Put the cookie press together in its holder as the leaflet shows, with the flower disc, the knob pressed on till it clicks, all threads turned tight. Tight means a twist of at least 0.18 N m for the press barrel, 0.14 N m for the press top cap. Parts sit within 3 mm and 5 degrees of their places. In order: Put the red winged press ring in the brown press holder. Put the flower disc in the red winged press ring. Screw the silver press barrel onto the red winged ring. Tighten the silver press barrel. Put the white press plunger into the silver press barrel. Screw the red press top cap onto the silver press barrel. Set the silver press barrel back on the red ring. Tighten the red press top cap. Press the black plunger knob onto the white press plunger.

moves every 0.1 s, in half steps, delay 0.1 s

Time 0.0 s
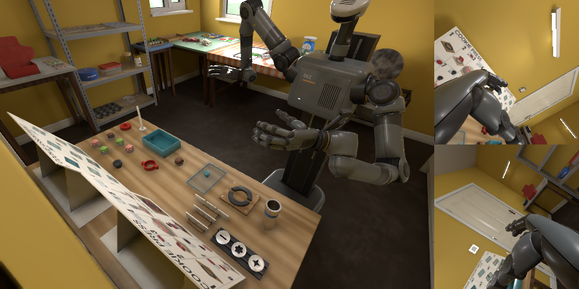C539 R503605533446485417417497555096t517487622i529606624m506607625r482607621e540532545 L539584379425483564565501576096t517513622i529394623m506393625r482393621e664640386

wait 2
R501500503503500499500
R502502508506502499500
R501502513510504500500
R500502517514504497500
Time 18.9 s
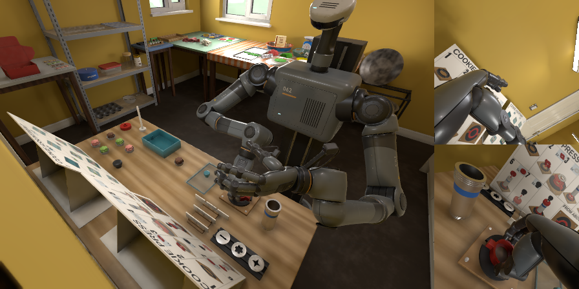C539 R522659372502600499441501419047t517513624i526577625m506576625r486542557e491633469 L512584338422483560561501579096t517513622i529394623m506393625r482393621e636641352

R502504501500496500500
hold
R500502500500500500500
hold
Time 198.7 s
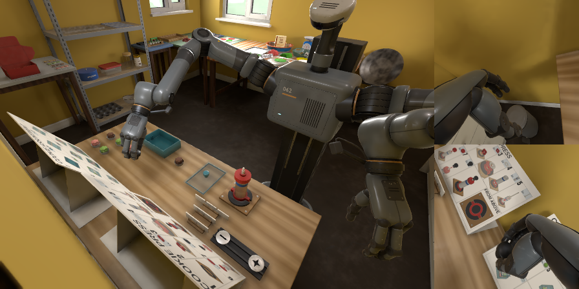C539 R428627390477596484488481403029t517523623i526569625m506568624r487542557e484558495 L580612308496600492501508600069t517496624i527411625m506411625r487460567e672556350

R609480451502474497500e502484490
R611480463502474497500e504482491
R613482471502476497500e505484496
R615486478502478497500
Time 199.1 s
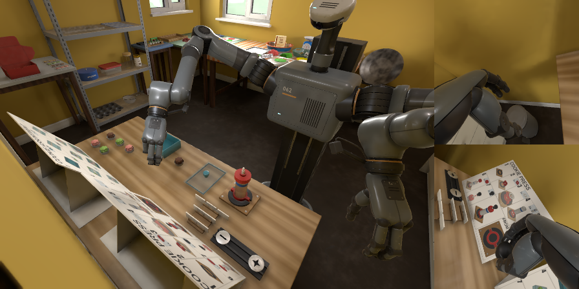C539 R451622379481596481508482402029t517523623i526569625m506568624r487542557e484555493 L580612308495600492501508600069t517496624i527411625m506411625r487460567e672556350

R618486484502480497500
R618486492505480496500
R617486496507482493500
R616488498511482491500e505478482
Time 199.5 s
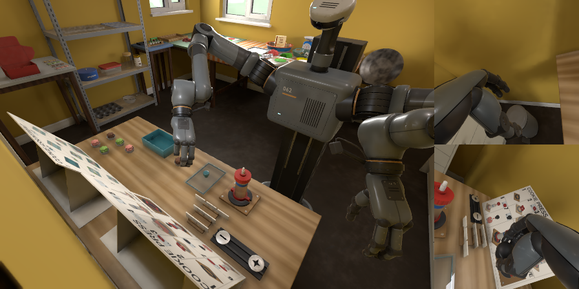C539 R477619375486597481523485404029t517523623i526569625m506568624r487542557e485553493 L580612308496600492501508600069t517496624i527411625m506411625r487460567e672556350

R618490499515484489500e506472470
R615490495518486488500e505472457
R611492491520488489500e506472446
R593496489517492493500e507472444
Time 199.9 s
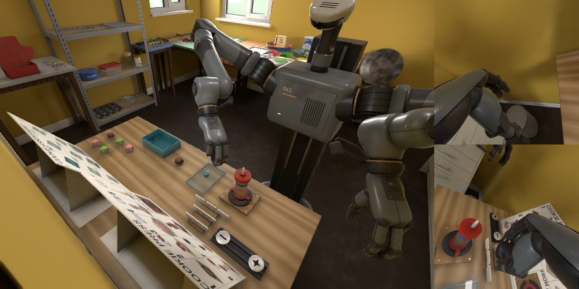C539 R503617375495599490533492406029t517523623i526569625m506568624r487542557e486548487 L580612308496600492501508600069t517496624i527411625m506411625r487460567e672556350

R575498486513496495500
R551504489
R532510493502500497500
R517510497501500498500
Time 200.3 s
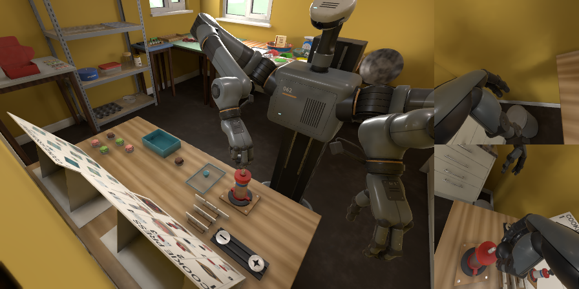C539 R520617372499600500537500407029t517523623i526569625m506568624r487542557e488543477 L581612308495600492501508600069t517496624i527411625m506411625r487460567e672556350

hold
hold
R504502498
R507504497
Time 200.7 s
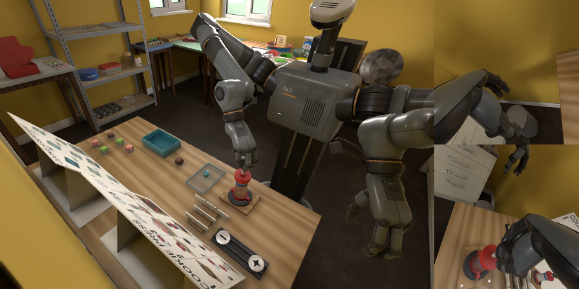C539 R522618371500600500537500407029t517523623i526569625m506568624r487542557e488543475 L580612308495600492501508600069t517496624i527411625m506411625r487460567e672556350

R504504498
R501504498
R500506500
R500506500
